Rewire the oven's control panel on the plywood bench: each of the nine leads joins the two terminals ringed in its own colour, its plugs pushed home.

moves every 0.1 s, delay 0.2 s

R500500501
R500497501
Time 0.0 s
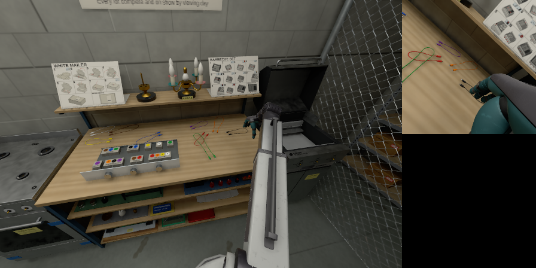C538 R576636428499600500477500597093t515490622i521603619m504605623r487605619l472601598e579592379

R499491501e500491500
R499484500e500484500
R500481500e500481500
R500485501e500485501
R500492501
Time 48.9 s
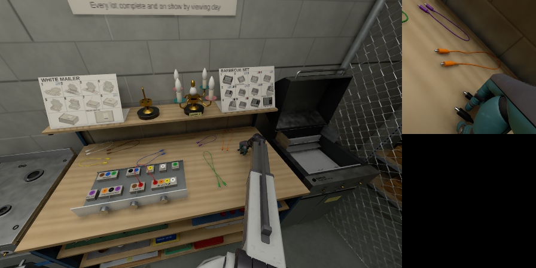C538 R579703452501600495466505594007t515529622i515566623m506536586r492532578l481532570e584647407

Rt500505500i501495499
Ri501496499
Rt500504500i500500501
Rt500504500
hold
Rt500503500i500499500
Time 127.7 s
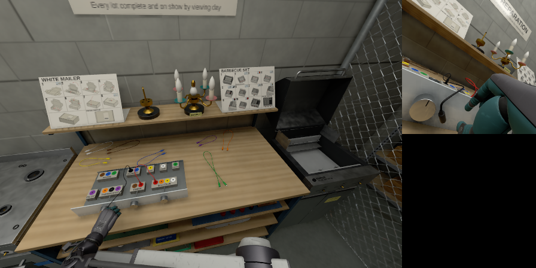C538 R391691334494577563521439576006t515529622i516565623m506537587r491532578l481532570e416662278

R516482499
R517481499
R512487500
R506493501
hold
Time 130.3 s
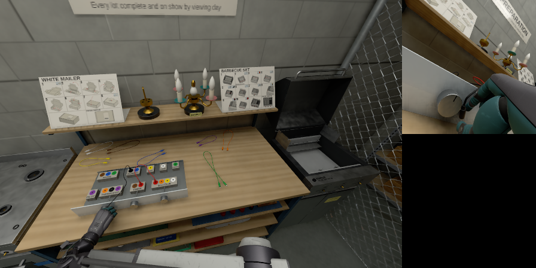C538 R383699337498576565522437574006t515529622i516565623m506537587r491532578l481532570e405670281

Rt500506500i500495499
Rt500506500
Rt500505500i501496500
Rt500504500i500502501
Rt500505500
Rt500505500i500499500
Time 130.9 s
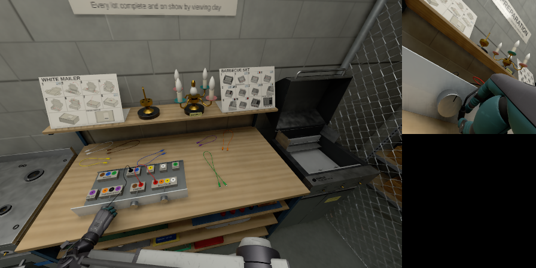C538 R383699337498576565522437574000t515536622i516560622m506537587r491532578l481532570e405670281

Rt499505500i500496499
Rt499505499
Ri500496499
Rt500505498i500498500m500499499
Rt500506497i500496499m500498496r500499496l501500497
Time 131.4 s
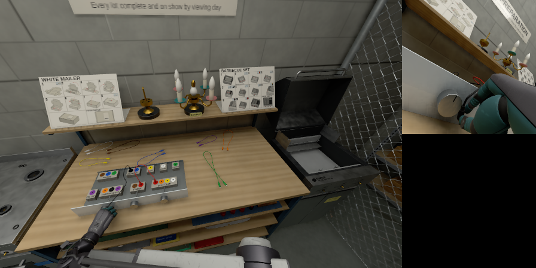C538 R383699337498576565522437574000t515540623i516560622m506537587r491532578l481532570e405670281

R500499501l502499496
R500498501m501498496r500499496
R501496501m501498496r500499496l501499496
R501493501t501506498i501495499m501498496r500499496l501500497
R500492501t500506498m500498496r500499496l501500497
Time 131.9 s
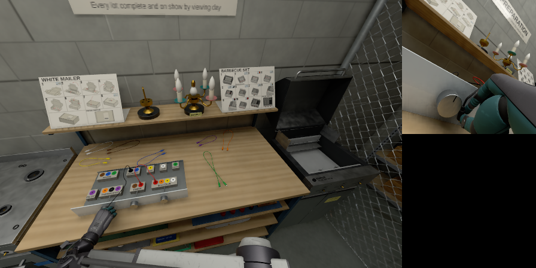C538 R383699337498576565522437574000t515542622i516558621m506537585r491531575l483531566e405670281

R500491501t500505499i500499500m500498496r500499496l501500498
R501493501t500506499i500498500m500498496r500499496
Rt500507498i500497499m500499496
Rt500509498i501495499m500499496r500500497l501500500
Rt500510497i501493498m500499496r500500496l501500499
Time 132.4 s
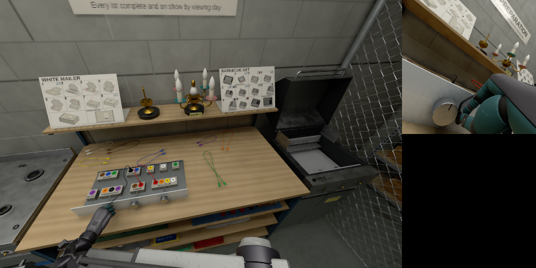C538 R383695337498576565521437574000t516543622i517556621m506536582r491529570l483531562e405666280

Rt500511496i501492498m500499496l501500498
Rt501511495i502490497m501499496r500500496l501500497
Rt501512495i502490497l500500498
R505492499t500508496i501493498m500499498r500500499l500500501
R512482496t499497498i499502500m500499501r500500504l501499504
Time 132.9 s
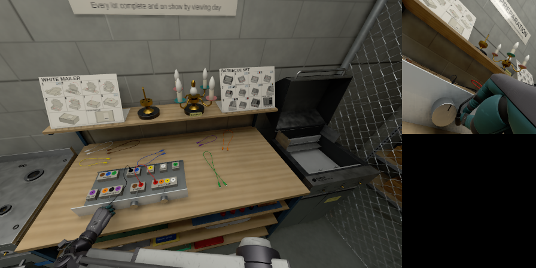C538 R383695337498576565521437574000t516544622i517555621m506536579r492529567l483531558e405666280

R518485493t499486500i498511502m500500507r500501506l500501507
R519498492t499484500i498512502l499502511
R513505495r500501503l499502509
R506503499t500494500m500500503r499501503
Ri500501500r499501503
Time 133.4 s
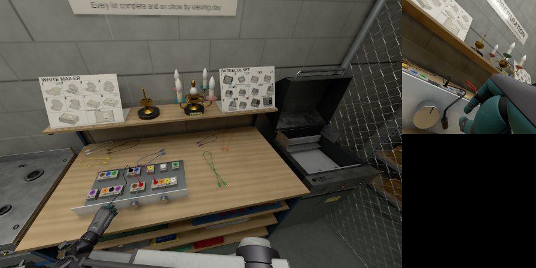C538 R389690334498576565521437574000t515534622i516563622m506536584r492530572l482531564e412662278

Rt500501500r499501503l501501502
hold
R506493500r500500502
R514484499
R516481499
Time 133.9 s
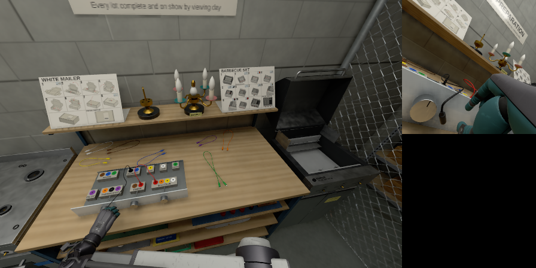C538 R391691334498576565521437574007t515529622i515566623m506536587r491531577l481532571e413663277

R513485499
R508491500
hold
hold
hold
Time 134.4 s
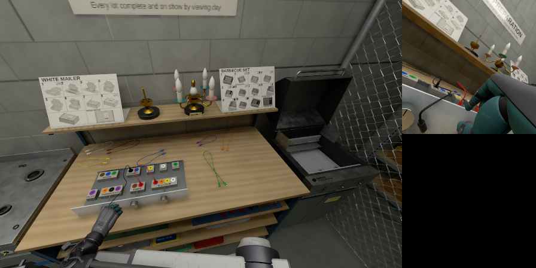C538 R397684333498576565521437574007t515529622i515566623m506536587r491531578l481532571e420656276

R500501501
R498503502
R497504502
R497504502500501501500
R497504502
R497504502
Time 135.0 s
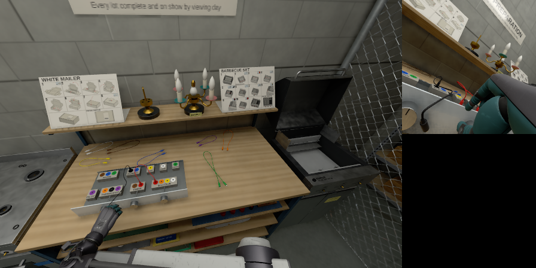C538 R396685333498576565522437574007t515529622i515566623m506536587r491531578l481532571e418658277

R497504502499501500500
R497504502
R497504502
R498504502
R498504502500501500500
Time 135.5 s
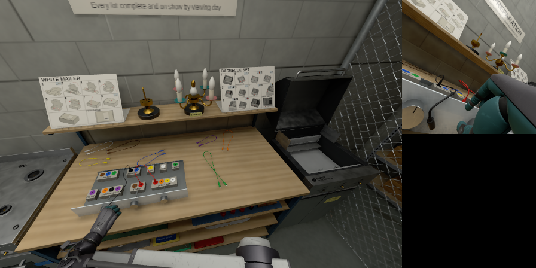C538 R394687333499576565523437574007t515529622i515566623m506536587r491531578l481532571e415660277

R497504502
R497505502
R497504502
R497504502500501501500
R497504502
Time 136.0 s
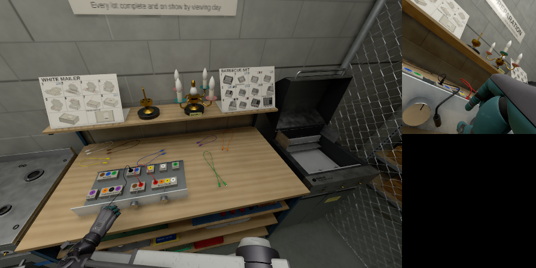C538 R392690334499576565524437574007t515529622i515566623m506536587r491531578l481532571e413662278

R497504502
R497504502499501500500
R497504502
R497504502
R497504502
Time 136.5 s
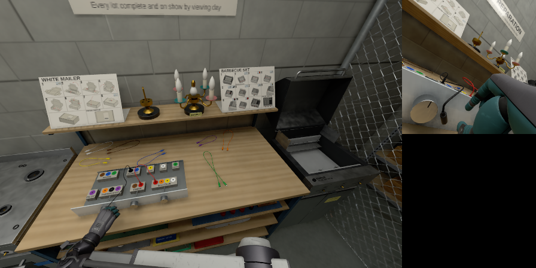C538 R390692334500576565526438574007t515529622i515566623m506536587r491531578l481532571e410664278

R497504502
R497504502500501500500
R497504502
R497504502
R497504502499501501500
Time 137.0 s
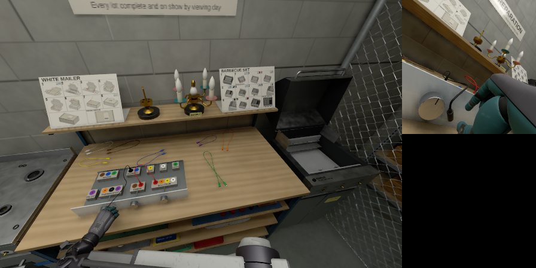C538 R388694335501576565526438574007t515529622i515566623m506536587r491531578l481532571e408666279

R497504502
R497504502
R497504502
R497503503
R497502504
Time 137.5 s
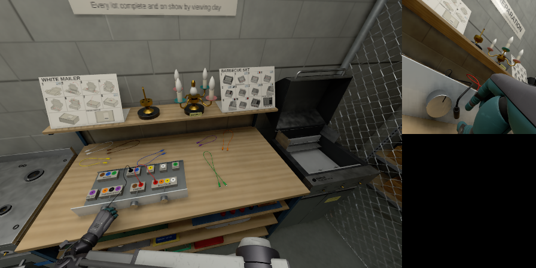C538 R386697335501577564528438574007t515529622i515566623m506536587r491531578l481532571e405668279

R496502504
R496502504
R496501504
R497501504
R498500504
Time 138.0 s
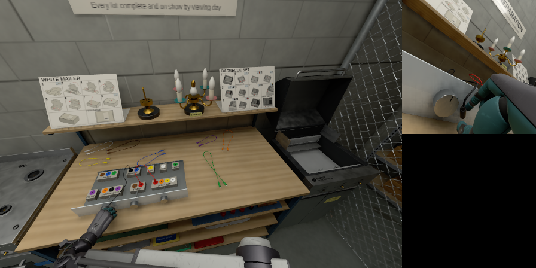C538 R384698336501577564528438574007t515529622i515566623m506536587r491531578l481532571e403669280

R499500503
hold
R500500501
hold
hold
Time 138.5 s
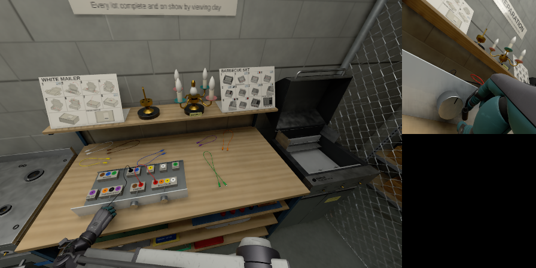C538 R383699337501577564528438574007t515529622i515566623m506536587r491531578l481532571e402669281

Ri500502500
Rt500503500i500498500
Rt500504500i500498500
Ri500498500
Rt500504501i500497500
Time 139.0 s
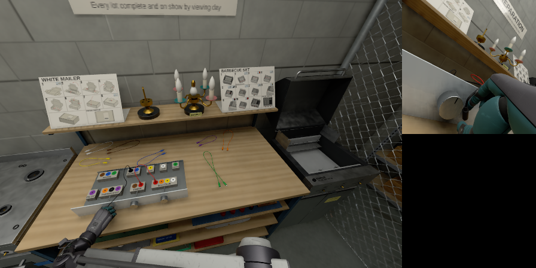C538 R383699337501577564528438574005t515531622i515566623m506536587r491531578l481532571e402669281

Rt500503500i501496499
Rt500504500i501495499
Rt500504500i500498500
Ri499503501
Rt500502499i499504501
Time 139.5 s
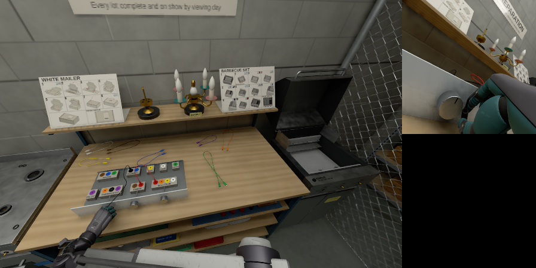C538 R383699337501577564528438574000t515536622i516561622m506536587r491531578l481532571e402669281

Rt501507497i501498499m500499497r500499497l501500498
Rt501512496i501490498m500498496r500499496l502499496
Ri502489498m500498496r500499496
Rm500498496r500499496l502499496
Rt501511496i502490498m500498496r500499496l502499496
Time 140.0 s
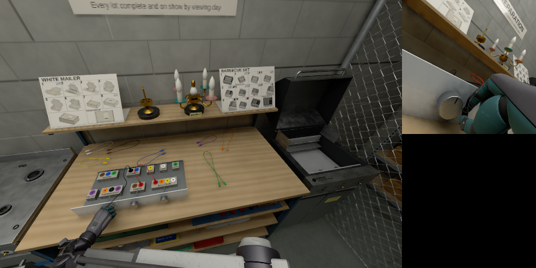C538 R383699337501577564528438574000t516540621i516563622m506535585r492530576l482532568e402669281

R501498501t501513495i501489497m500498496r500499496
R501497501t501514495m500498496r500499496l501500496
R501495501m500499496r500499496l501500496
R501494501
R501492501m501499496r500499496l501500497
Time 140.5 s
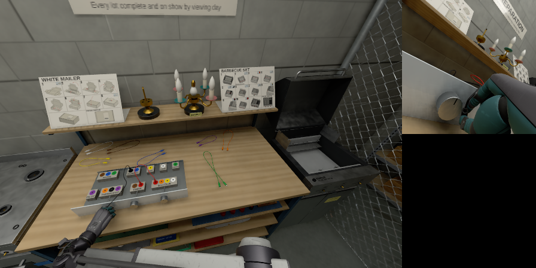C538 R383698337501577564528438574000t516540622i516561622m506534581r492529571l483530562e402668281

R500491501
R500493501m500499496r500500496l500500498
hold
Rm500499496r500500497l500501499
Rm500499496
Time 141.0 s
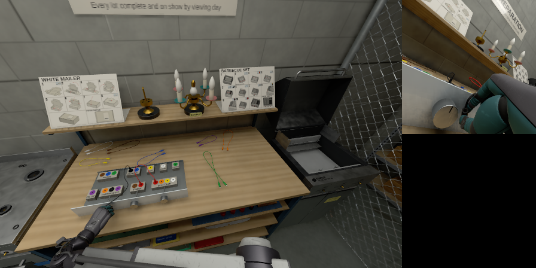C538 R383694337501577564528438574000t516540622i516562622m507534578r492528566l483530558e402666281

hold
R501503501m500499496r500501498
R501506501m501499496
R501507502
R500506502
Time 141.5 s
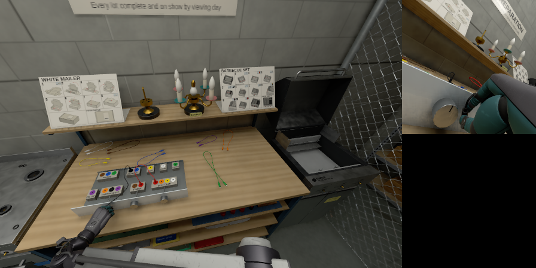C538 R383695337501577564528438574000t515541622i516562622m506533573r492528564l483531557e402666281

R500505501
R501503501
R501502501
hold
hold
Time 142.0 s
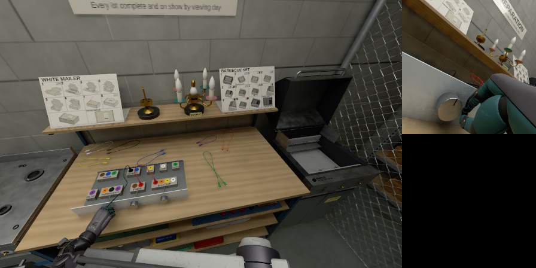C538 R383698337501577564528438574000t515541622i516562622m507532571r492529564l483531556e402669281

hold
Rt501507497i501493498
Rt500501500i500499500r500500499
Rt500499500i500501500r500499500
Rr499500500
Rt500499500r500501500
Rt500499500i500501500r500501500
